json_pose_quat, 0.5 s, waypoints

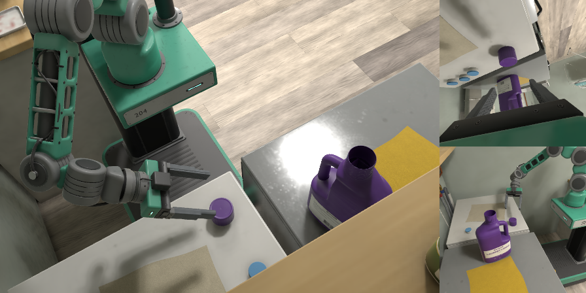R 516 -23 127, 31 79 -53, -93 36 0, 85. Camera 933 -140 1007, -49 19 -85, 49 87 -8
{"arm": {"position": [0.516, -0.023, 0.127], "rotation": [0.401, -0.496, 0.721, 0.272], "gripper": 0.085}}

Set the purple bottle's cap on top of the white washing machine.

{"arm": {"position": [0.515, -0.027, 0.141], "rotation": [0.400, -0.496, 0.720, 0.274]}}
